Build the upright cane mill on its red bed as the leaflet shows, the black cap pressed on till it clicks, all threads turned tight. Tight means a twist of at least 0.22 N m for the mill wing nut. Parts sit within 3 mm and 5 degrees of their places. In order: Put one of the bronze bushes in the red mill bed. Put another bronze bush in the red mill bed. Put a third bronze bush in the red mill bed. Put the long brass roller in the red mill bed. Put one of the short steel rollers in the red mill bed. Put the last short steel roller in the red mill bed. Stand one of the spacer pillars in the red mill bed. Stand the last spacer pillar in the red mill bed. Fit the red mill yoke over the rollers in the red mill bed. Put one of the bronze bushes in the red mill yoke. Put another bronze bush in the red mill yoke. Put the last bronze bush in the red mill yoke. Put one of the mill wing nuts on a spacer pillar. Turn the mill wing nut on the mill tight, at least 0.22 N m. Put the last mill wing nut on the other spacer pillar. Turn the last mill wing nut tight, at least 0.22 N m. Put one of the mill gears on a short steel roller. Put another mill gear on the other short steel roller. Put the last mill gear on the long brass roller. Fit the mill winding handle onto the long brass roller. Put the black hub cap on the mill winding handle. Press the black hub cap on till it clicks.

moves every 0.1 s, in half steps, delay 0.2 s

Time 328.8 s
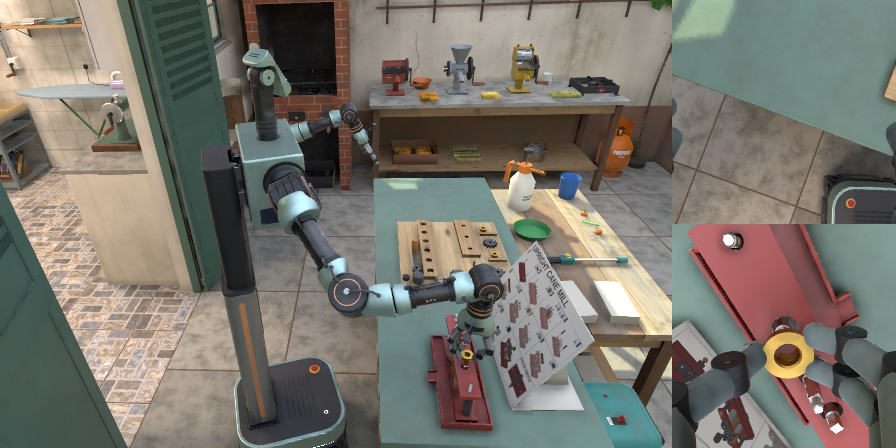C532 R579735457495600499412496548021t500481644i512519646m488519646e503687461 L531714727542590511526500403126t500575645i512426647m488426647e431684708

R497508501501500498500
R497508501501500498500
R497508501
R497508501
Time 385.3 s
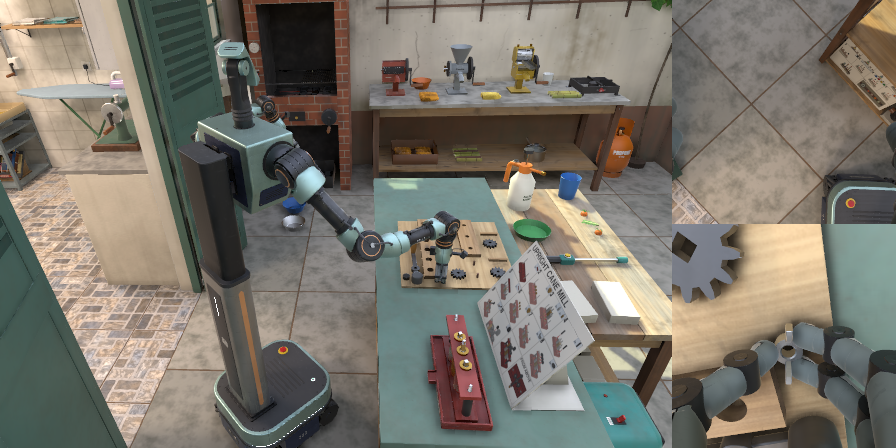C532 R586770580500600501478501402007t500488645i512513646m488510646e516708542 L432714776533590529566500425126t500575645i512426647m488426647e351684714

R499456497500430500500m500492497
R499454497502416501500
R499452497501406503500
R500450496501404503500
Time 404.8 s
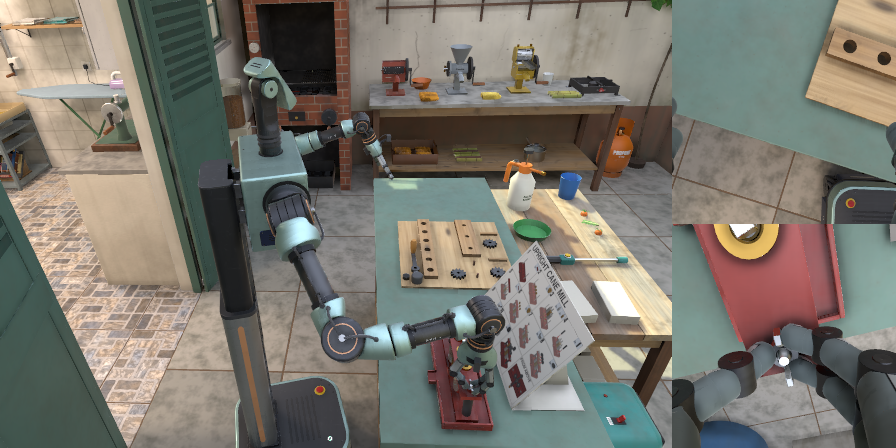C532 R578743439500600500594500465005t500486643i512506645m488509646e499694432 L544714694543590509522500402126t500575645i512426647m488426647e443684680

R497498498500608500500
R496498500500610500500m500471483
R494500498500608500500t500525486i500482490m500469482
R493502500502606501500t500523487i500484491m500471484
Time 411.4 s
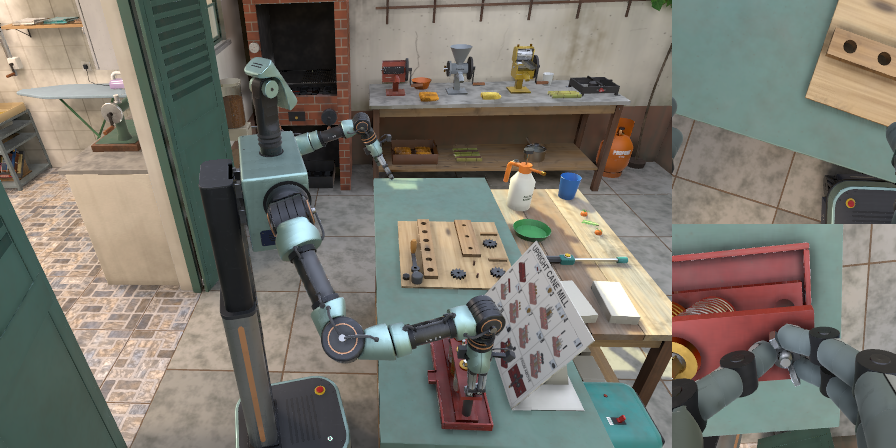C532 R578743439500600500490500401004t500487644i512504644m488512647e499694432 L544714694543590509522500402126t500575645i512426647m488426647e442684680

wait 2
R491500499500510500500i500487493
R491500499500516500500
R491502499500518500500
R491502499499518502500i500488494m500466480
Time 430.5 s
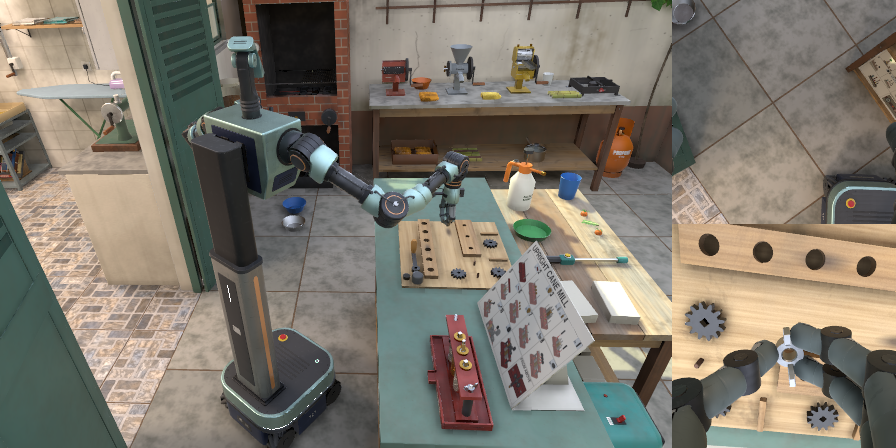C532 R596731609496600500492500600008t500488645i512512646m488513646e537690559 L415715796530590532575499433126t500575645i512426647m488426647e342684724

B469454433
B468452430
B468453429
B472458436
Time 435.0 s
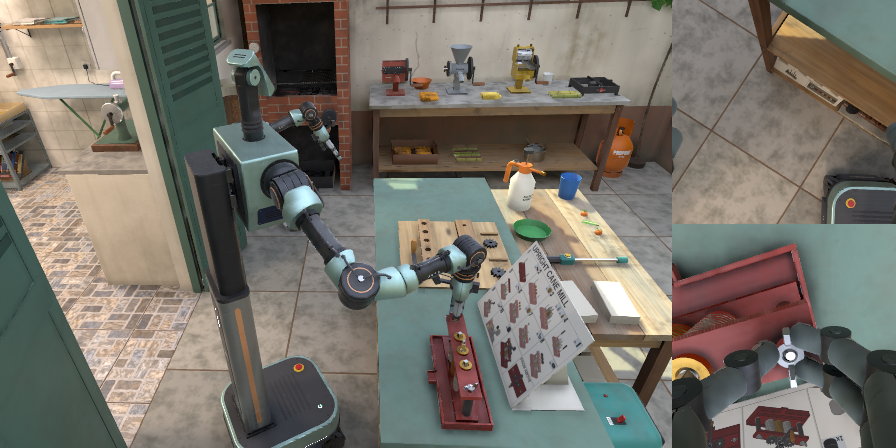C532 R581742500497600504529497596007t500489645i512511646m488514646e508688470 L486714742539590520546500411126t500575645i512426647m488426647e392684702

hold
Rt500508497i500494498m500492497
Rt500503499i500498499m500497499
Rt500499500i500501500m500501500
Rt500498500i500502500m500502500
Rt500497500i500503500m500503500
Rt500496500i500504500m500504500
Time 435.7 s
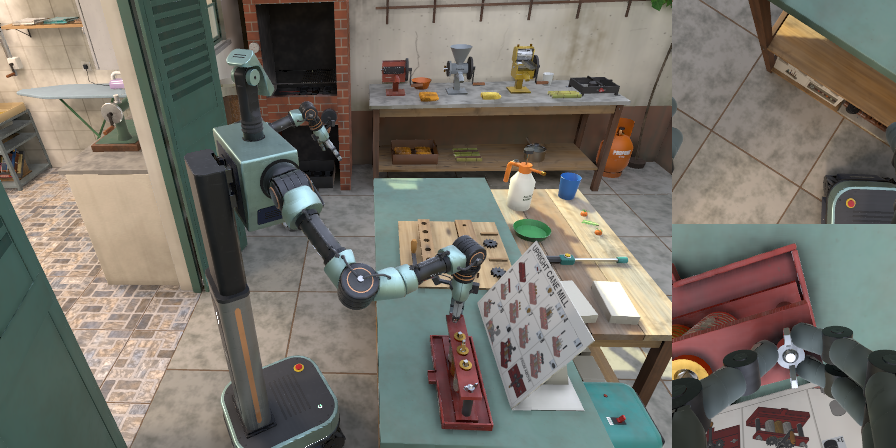C532 R581742500497600504529498596010t500487645i512513646m488515646e508688470 L486714742539590520546500411126t500575645i512426647m488426647e392684702

Rt500488500i500512500m500512500
Rt500489500i500512500m500513500
Rt500491500i500509500m500508500
Ri500504500m500501500
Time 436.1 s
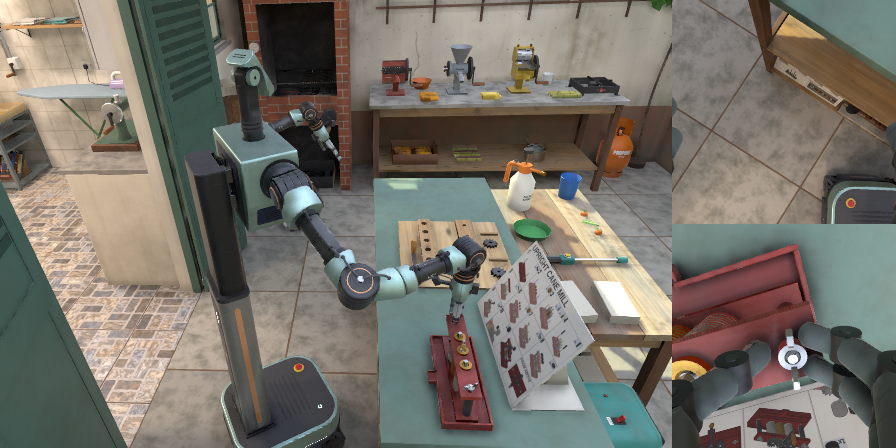C532 R581742500496600504529498596028t500478645i512522646m488525646e508688470 L486714742539590520546500411126t500575645i512426647m488426647e392684702

R497496501
R499488509498500496500
R498482518493500493500
R492486531494500494500
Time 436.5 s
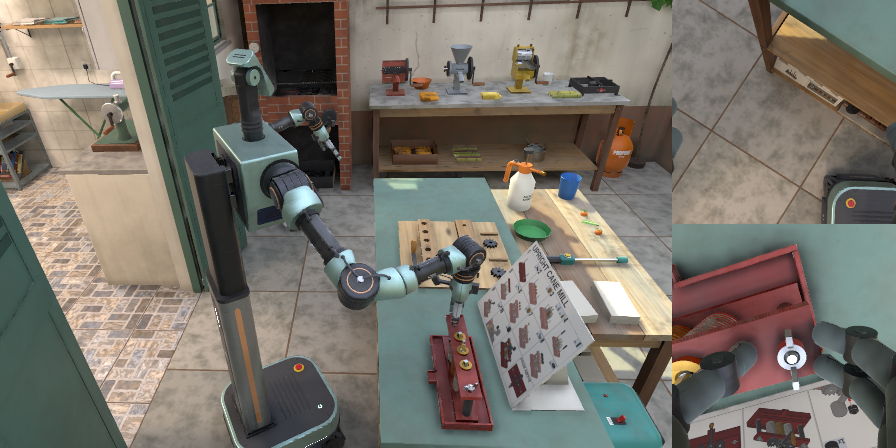C532 R581741501497600503529498596035t500474645i512526646m488526646e508688470 L486714742539590520546500411126t500575645i512426647m488426647e392684702

R486494541
R489498540
R498498534
R509498527
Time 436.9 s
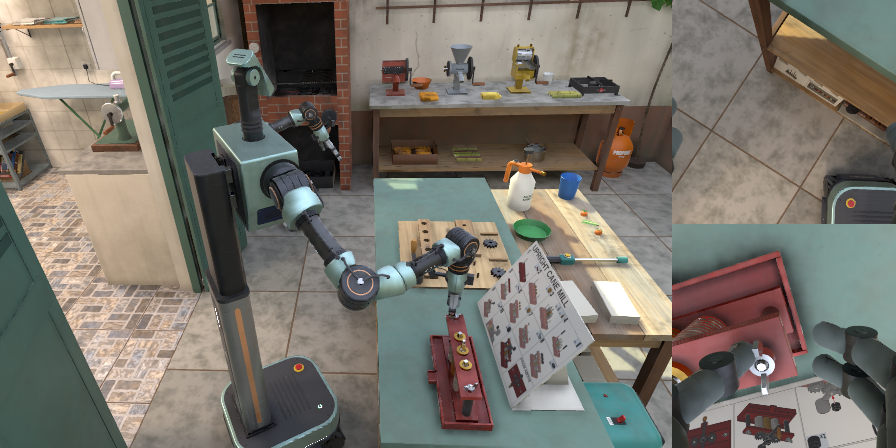C532 R579740507500600500529500596037t500472646i512526646m488526646e508690472 L486714742539590520546500411126t500575645i512426647m488426647e392684702

R516498520
R522498509t500504499
R524498499t500505499
R526500485
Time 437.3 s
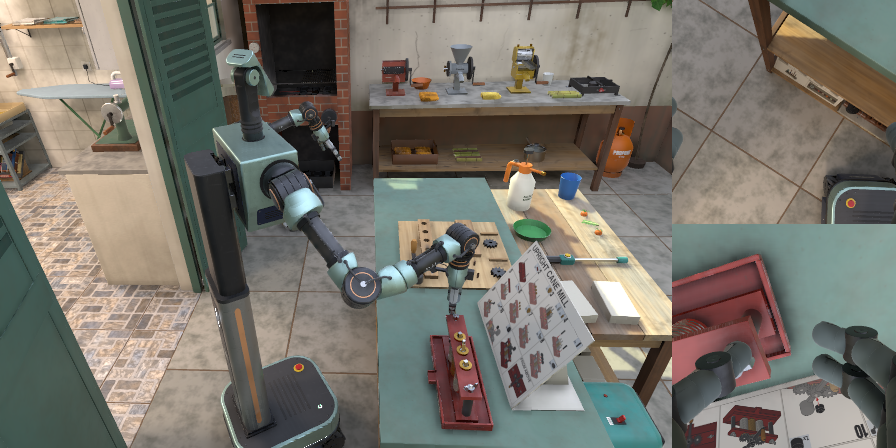C532 R582740512499600500530500596037t500472646i512526646m488526646e511696480 L486714742539590520546500411126t500575645i512426647m488426647e392684702

R523500474t500504500
R519500467
R512500463
R500500462t500497501
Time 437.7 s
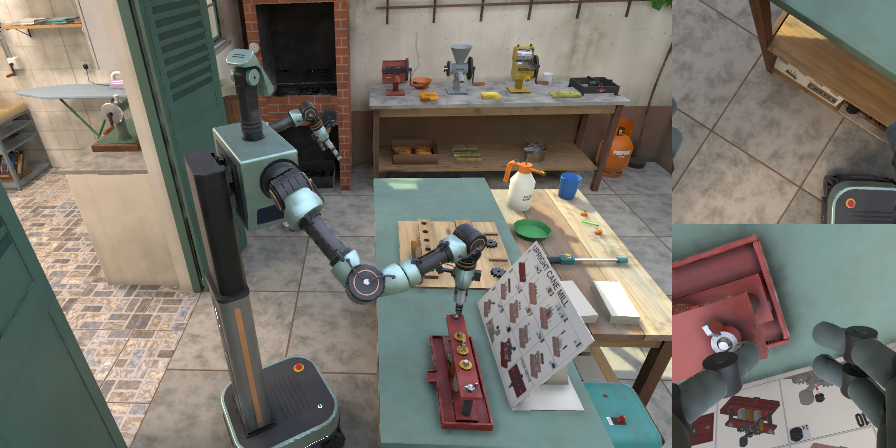C532 R586740509500600500530500596030t500478645i512526646m488526646e513696481 L486714742539590520546500411126t500575645i512426647m488426647e392684702

R488500466t500495501
R480502476t500493501
R474500486t500492502
R469500500t500492502
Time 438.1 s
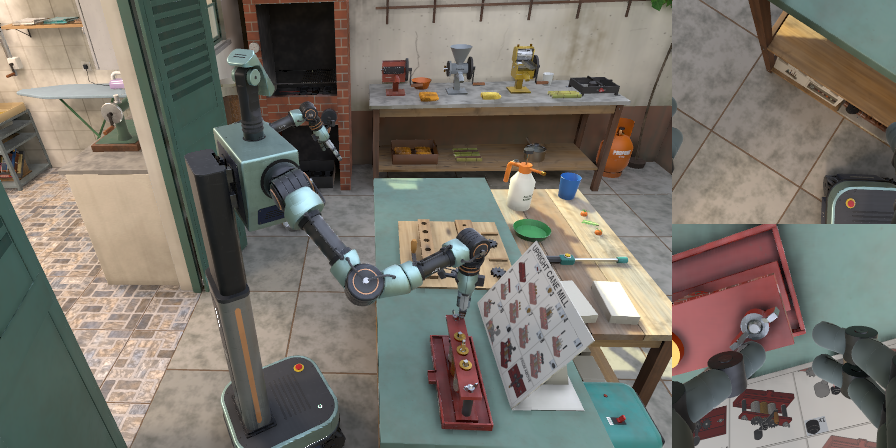C532 R586740504500600500529500596030t500479644i512526646m488526646e512693477 L486714742539590520546500411126t500575645i512426647m488426647e392684702

R469498511
R474498522
R480498528t500498500
R490498531t500500499
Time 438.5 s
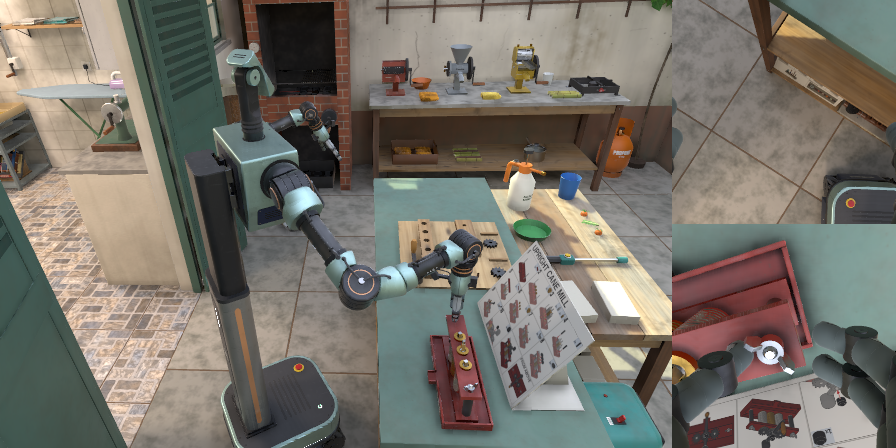C532 R581740504500600500529500596038t500471646i512526646m488526646e509690472 L486714741539590520546500411126t500575645i512426647m488426647e392684702

R500498531t500502499
R509498527t500504499
R515498521t500506499
R521498508t500508499
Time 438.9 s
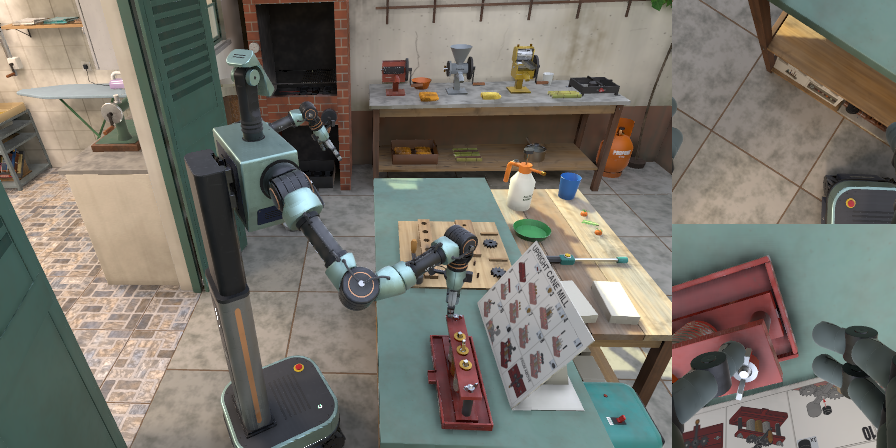C532 R580740510500600500529500596042t500467646i512526646m488526646e509695477 L486714741539590520546500411126t500575645i512426647m488426647e392684702

R525498497t500509498
R531498484t500509498
R528500475t500504499
R520500468
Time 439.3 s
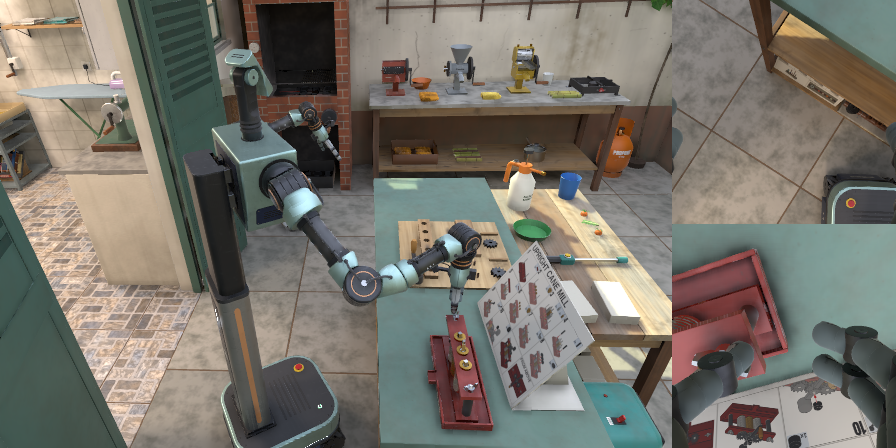C532 R583740511500600500530500595035t500474645i512526646m488526646e511697481 L486714742539590520546500411126t500575645i512426647m488426647e392684702

R510500461t500498501
R498500461
R486500465t500494502
R480500476t500493502
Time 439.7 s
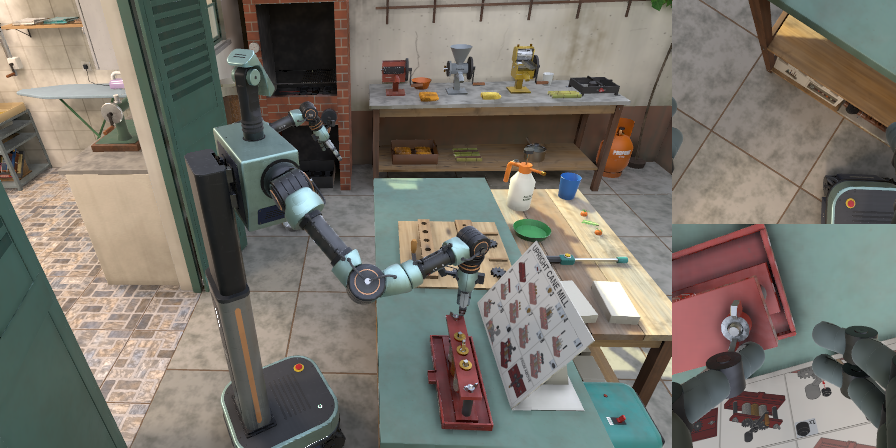C532 R587740506500600501529500596029t500479644i512526646m488526646e513695481 L486714742539590520546500411126t500575645i512426647m488426647e392684702

R474500486t500492502
R471500501t500493502
R469498511
R474498522
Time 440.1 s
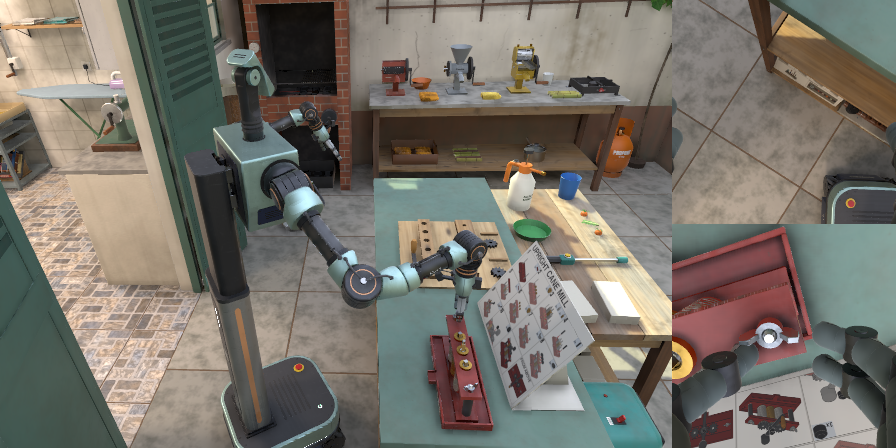C532 R584740503500600500529500596035t500474645i512526646m488526646e510691474 L486714742539590520546500411126t500575645i512426647m488426647e392684702

R480498528t500499500
R490498531t500501499
R497498531t500503499
R499498521t500505499
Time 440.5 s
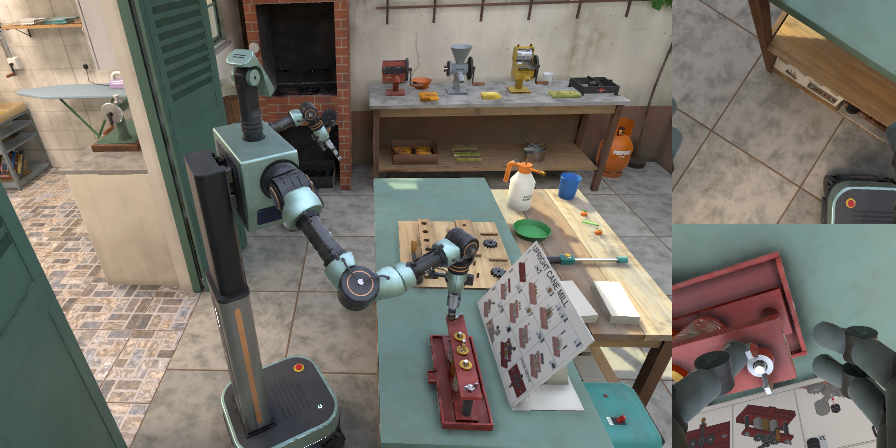C532 R579740507500600500529500596040t500468647i512526646m488526646e508691472 L486714741539590520546500411126t500575645i512426647m488426647e392684702

R499498509t500506499
Rt500507498
Rt500507498
Rt500507498
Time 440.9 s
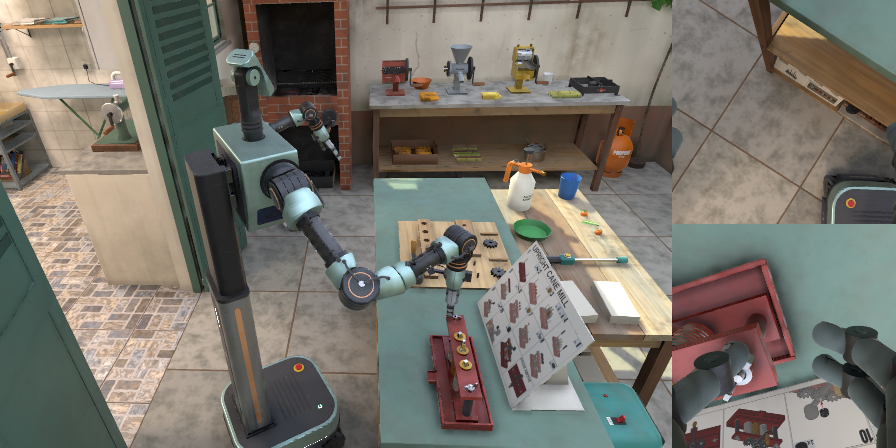C532 R579741510500600500529500596039t500469646i512526646m488526646e509694476 L486714742539590520546500411126t500575645i512426647m488426647e392684702

R507498507t500506499
R518496513t500506499
R524496510499500497500
R526498500
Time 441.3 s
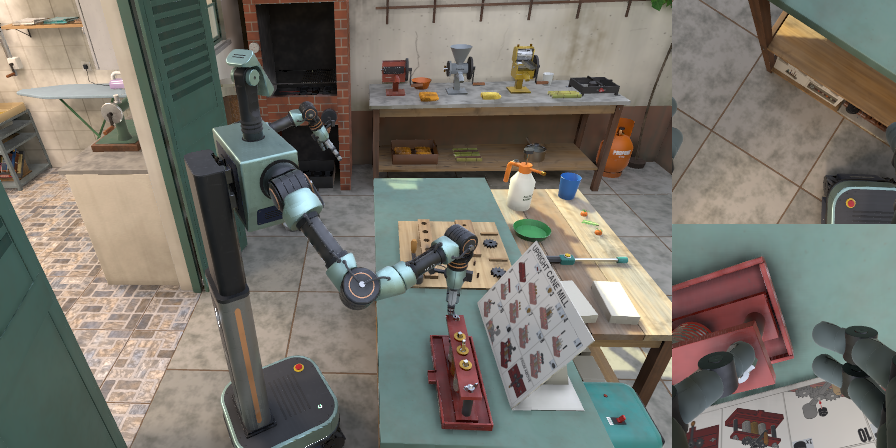C532 R581740511500600501529500596035t500474645i512526646m488526646e510696478 L486714741539590520546500411126t500575645i512426647m488426647e392684702

R524500484
R520500475t500501500
R516498467
R508500465t500497501
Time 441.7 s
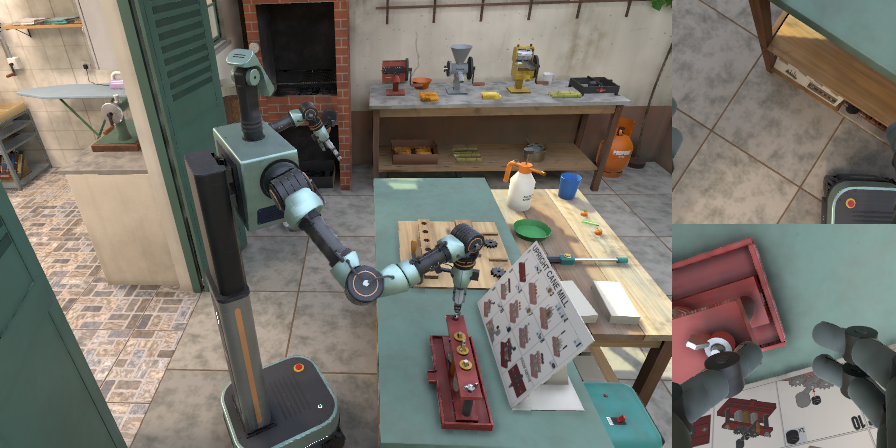C532 R586740510501600500529500596030t500479644i512526646m488526646e513697482 L486714742539590520546500411126t500575645i512426647m488426647e392684702

R498500466t500495501
R487500468t500494501
R480500476t500493502
R472502485t500492502
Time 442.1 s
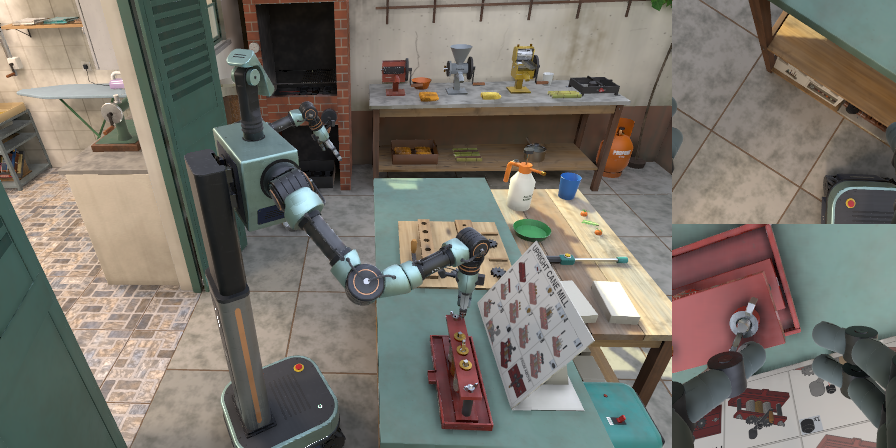C532 R587740504501600500529500596030t500479644i512526646m488526646e512693478 L486714742539590520546500411126t500575645i512426647m488426647e392684702

R468500501t500493502
R468500513t500494501
R473498523
R479498529
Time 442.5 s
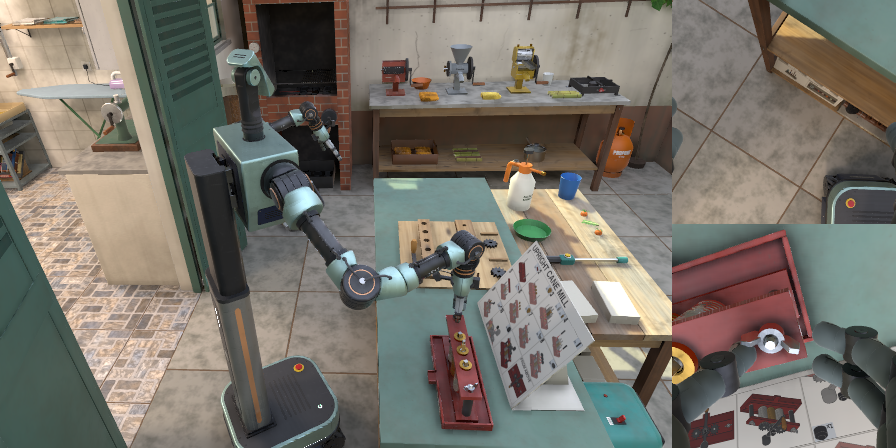C532 R583741503501600500529500596036t500473646i512526646m488526646e509690473 L486714741539590520546500411126t500575645i512426647m488426647e392684702

R488498530
R497498531t500503499
R508498529t500504499
R517498522t500506499
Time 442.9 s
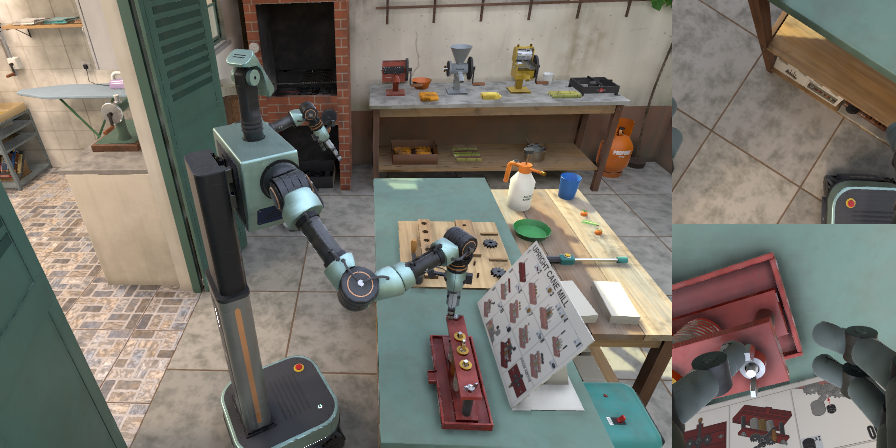C532 R580741509501600500529500596042t500467646i512526646m488526646e508693474 L486714741539590520546500411126t500575645i512426647m488426647e392684702

R522498509t500508499
R529498499t500509499
R533498485t500509499
R527502477t500503499
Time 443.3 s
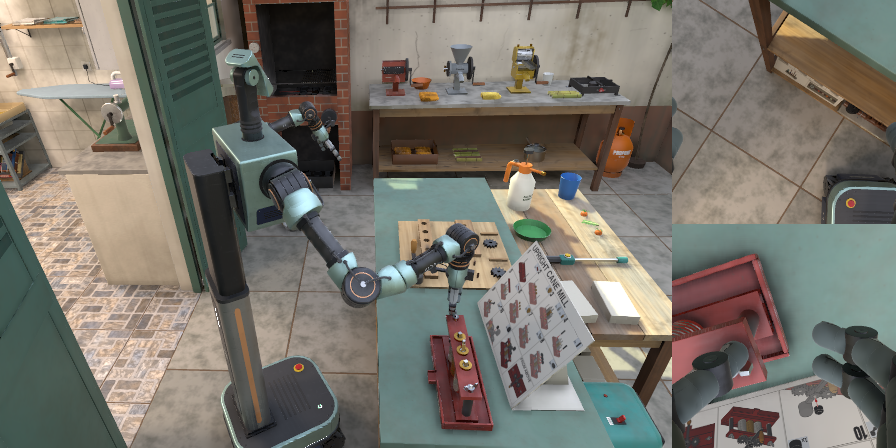C532 R583740512501600500530500595036t500473646i512526646m488526646e511697481 L486714742539590520546500411126t500575645i512426647m488426647e392684702

R517500466
R507498462
R495498464t500496501
R487500468t500494501
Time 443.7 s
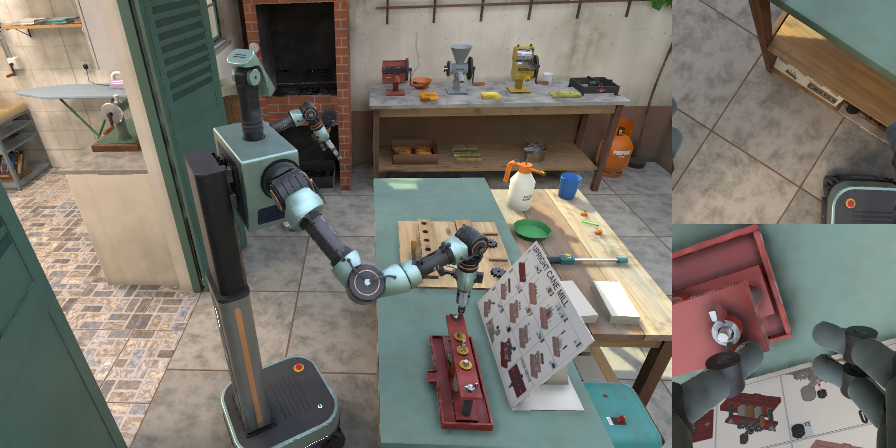C532 R587741507501600500529500596030t500479644i512526646m488526646e513695480 L486714742539590520546500411126t500575645i512426647m488426647e392684702

R479500477t500493502
R474500486t500492502
R469500500t500493502
R469500511
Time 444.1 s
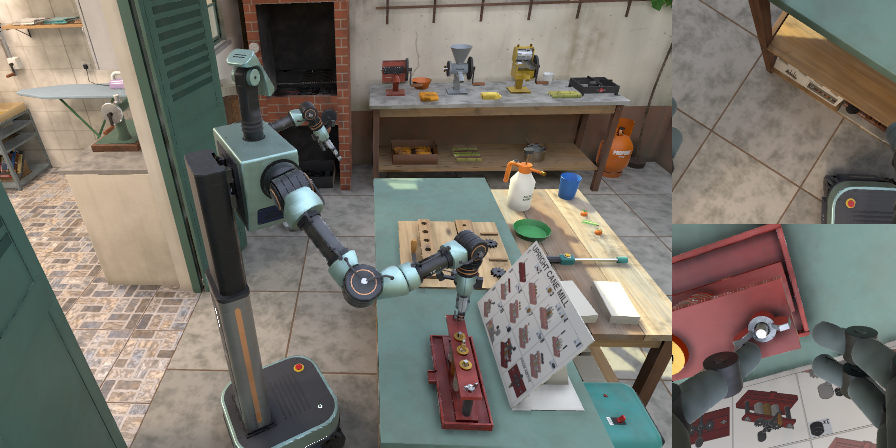C532 R584741503501600500529500596034t500475645i512526646m488526646e510691474 L486714742539590520546500411126t500575645i512426647m488426647e392684702

R473498523
R481498526t500499500i500498500m500498500
R490498508t500507498i500497499m500496499
R500498481t500517495i500491498m500491498
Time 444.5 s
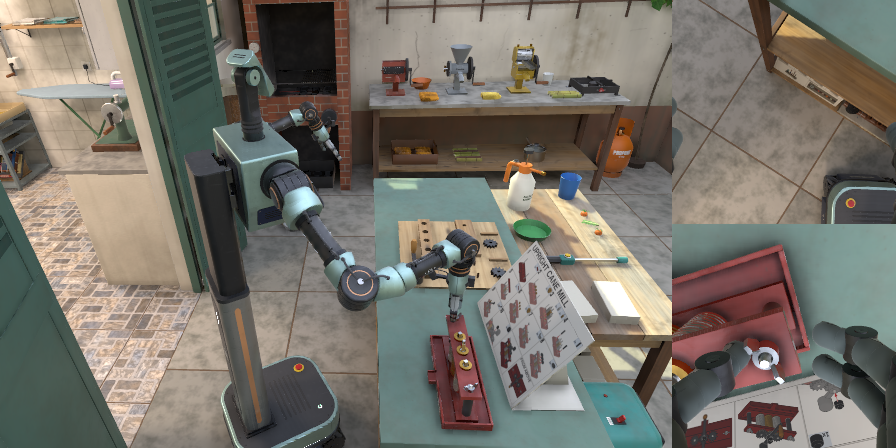C532 R580741506501600500529500596040t500469646i512526646m488526646e508691472 L486714741539590520546500411126t500575645i512426647m488426647e392684702

R508500469t500527491i500484495m500484495
R512504474t500527489i500481494m500482494
R507506485t500518492i500486495
R504506493t500513495i500490497m500490497
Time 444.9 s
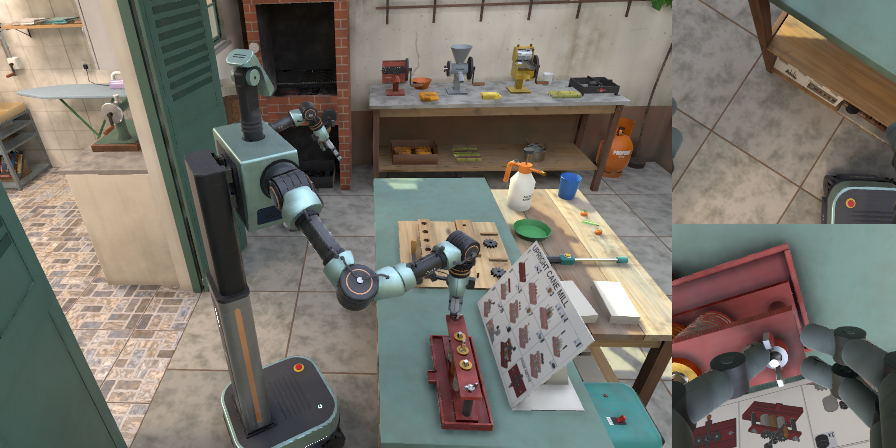C532 R581742502500600500530500596006t500489640i512512642m488512642e508689470 L486714741539590520546500411126t500575645i512426647m488426647e392684702

R504504498500500500500i500494499m500490497
Rt500518491i500488496m500482493
Ri500488495m500482492
Rt500521489i500487495m500480492
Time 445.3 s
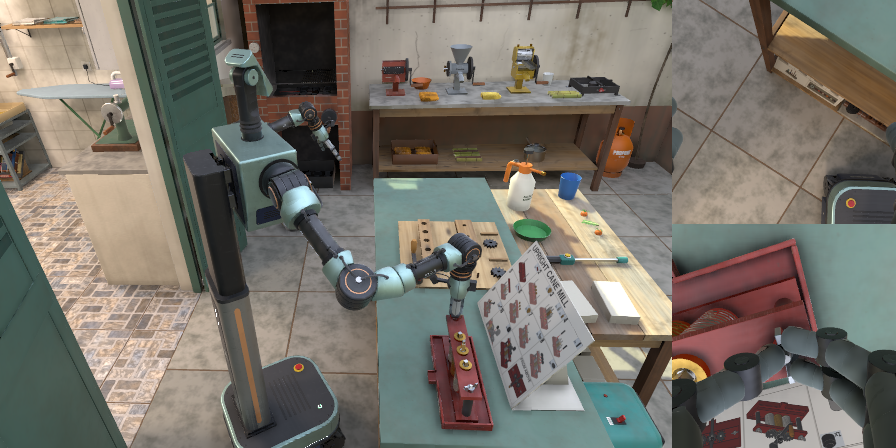C532 R581742501500600500529500596000t500492640i512506641m488510643e508689471 L486714742539590520546500411126t500575645i512426647m488426647e393684702

Ri500487494m500480491
hold
Rt500521488
R501502498
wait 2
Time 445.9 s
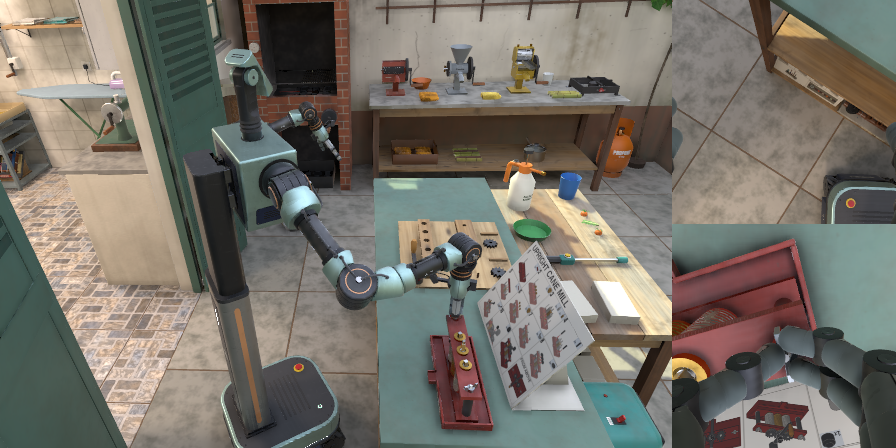C532 R581741501500600500529500596000t500492641i512505642m488510644e508689471 L486714742539590520546499411126t500575645i512426647m488426647e393684702

hold
Rt500514493i500491496m500486494
Rt500503499i500498499m500497499
Rt500499500i500501500m500501500
Rt500498500i500502500m500503500
Rt500497500i500503500m500503500
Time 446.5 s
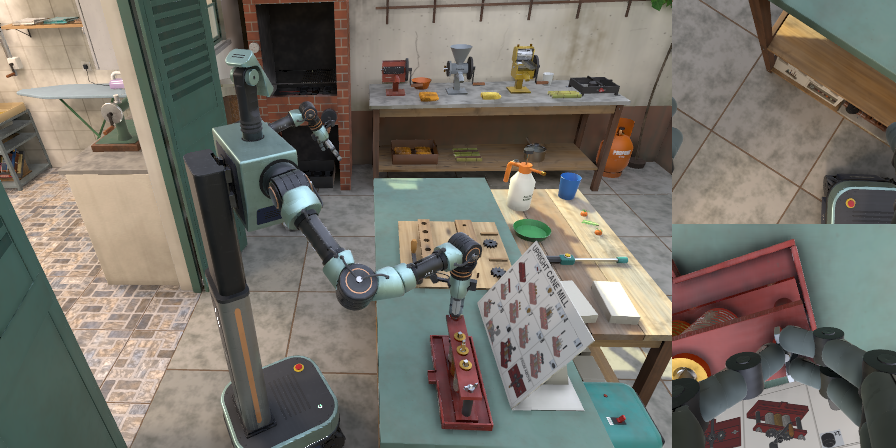C532 R581741501500600500529500596000t500491641i512506643m488511644e508688470 L486714742539590520546500411126t500575645i512426647m488426647e392684702

hold
hold
R498498499
hold
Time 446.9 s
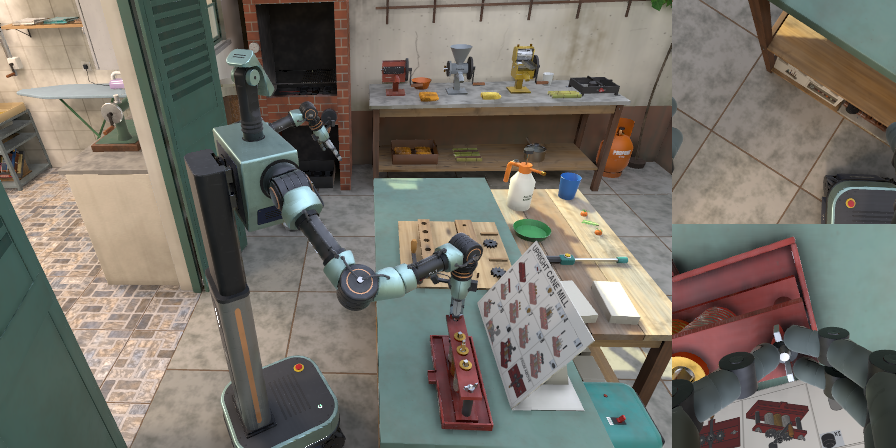C532 R581742501500600500529500596006t500488641i512509643m488514644e508688470 L486714742539590520546500411126t500575645i512426647m488426647e392684702

hold
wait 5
R499500502
hold
hold
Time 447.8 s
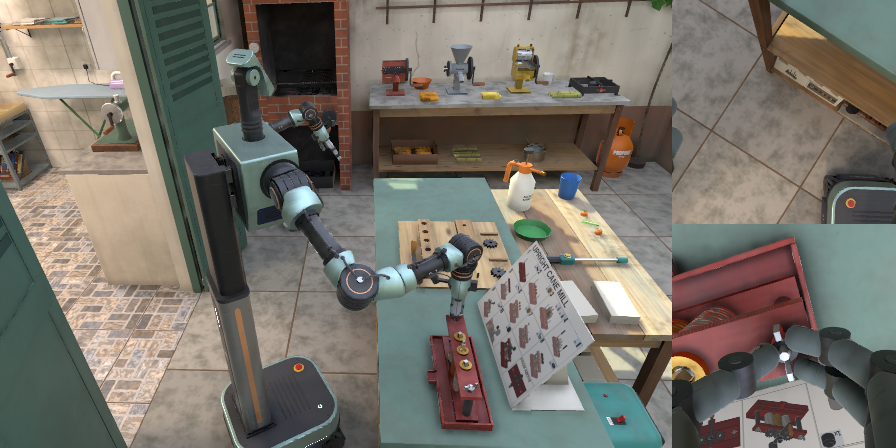C532 R581742501500600500529500596006t500488641i512509643m488514644e508689470 L486714742539590520546500411126t500575645i512426647m488426647e392684702

hold
R500502500t500495501i500507501m500505501
R500504500500498500500t500490503i500510503m500507502
R500504500500486500500t500487504i500511503m500507502
R499502497500474500500t500487504i500508503m500505502
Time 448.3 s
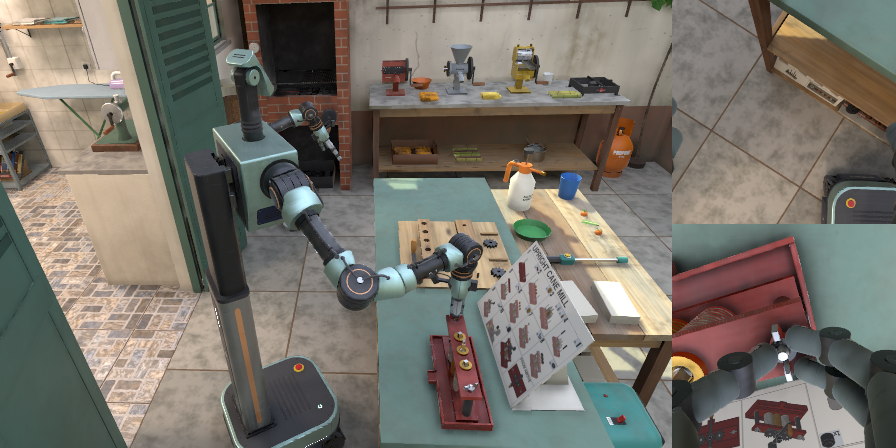C532 R582742501500600500529500596010t500486642i512512643m488515645e508689471 L486714742539590520546500411126t500575645i512426647m488426647e392684702

R499502497500480500500t500494502i500505502m500503501
R498504496500492500500i500502501m500501500
R498504499t500505499i500498500m500498499
R498506499t500509498i500495499m500495499
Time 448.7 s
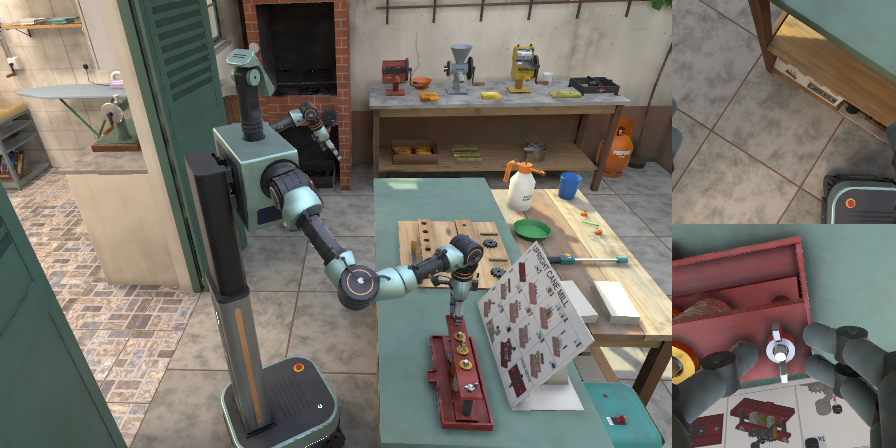C532 R582743501500600500517500598030t500473646i512521646m488521647e508690471 L486714742539590520546500411126t500575645i512426647m488426647e392684702

Rt500507499i500496499
hold
Ri500498499
hold
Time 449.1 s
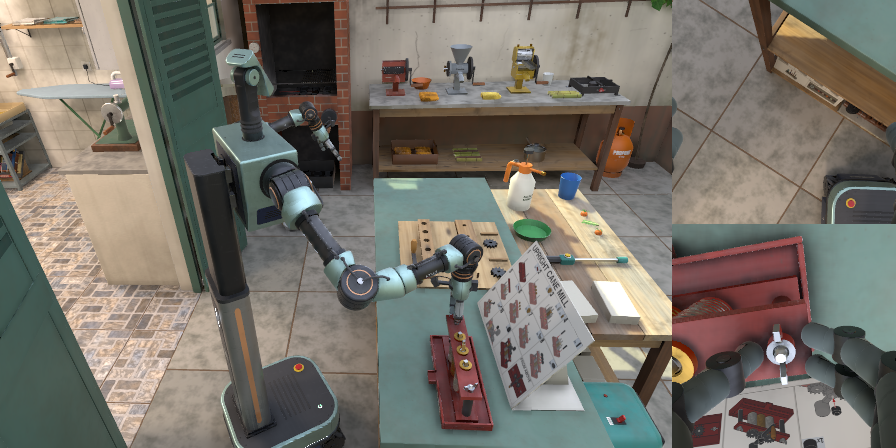C532 R582743502500600500517500599023t500480644i512519646m488521647e508690472 L486714742539590520546500411126t500575645i512426647m488426647e392684702

hold
R496502495
R494498494t500504499i500496499m500494498
Rt500506498i500494498m500492497
Rt500506498m500491497
Rt500506498i500493498
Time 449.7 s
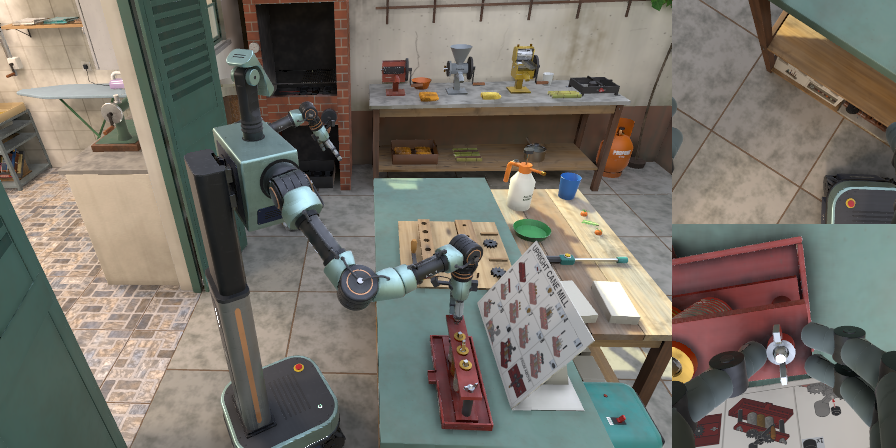C532 R582743502500600500517500599022t500481644i512519646m488521647e508690471 L486714742539590520546500411126t500575645i512426647m488426647e392684702

Rt500507497m500490497
Rt500507497i500492498
Rt500508496i500491497m500489496
R497498498500500500500t500509497m500488496
Rt500509496i500490496m500487495
Rt500510496i500489496
Rt500511495m500486495
